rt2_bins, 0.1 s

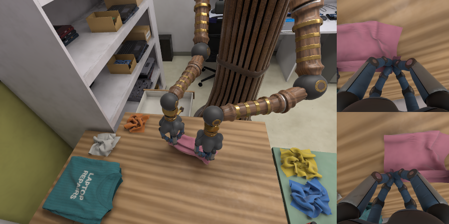R 711 108 882, 7 2 -100, 49 87 5, 6, tips 0 -7 179, 13 2 176, 1 18 177, -9 3 178. L 650 301 883, 8 2 -100, -87 50 -6, 6, tips 0 10 178, 15 -1 178, 0 -15 176, -14 -3 179. Base. Camera 1010 542 1699, -38 -55 -74, -74 66 -11

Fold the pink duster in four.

0 129 128 127 128 128 128 255 128 128 128 128 128 128 128 128 128 128 128 128 129 128 128 128 128 128 255 128 128 128 128 128 128 128 128 128 128 128 128 128 128 128
